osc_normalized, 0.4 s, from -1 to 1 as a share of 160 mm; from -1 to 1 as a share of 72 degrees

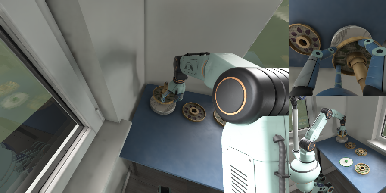R 543 170 893, 0 0 -100, 49 87 0, 77, tips 0 -11 148, 54 35 146, -55 35 147. Base. Camera 53 229 1437, 64 16 -75, 24 -97 0

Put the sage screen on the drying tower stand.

[0.003, 0.000, -0.045, 0.000, 0.000, 0.000, -0.08, 0.000, 0.000, 0.000, 0.000, 0.000, 0.000, 0.000, 0.000, 0.000, 0.000, 0.000, 0.000]
